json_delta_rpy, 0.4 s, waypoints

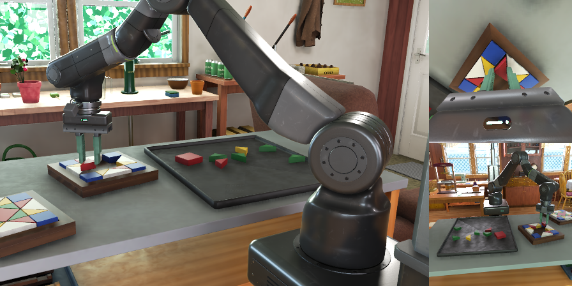R 655 292 931, 0 0 -100, 54 84 0, 28. Base. Camera -445 547 1278, 84 -47 -26, -48 -87 2

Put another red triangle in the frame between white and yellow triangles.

{"arm": {"position": {"x": 1.1, "y": -0.5, "z": -7.1}, "grip": 0.22}, "base": {"forward": -0.6, "left": 0.1, "turn_left": 0.0}}
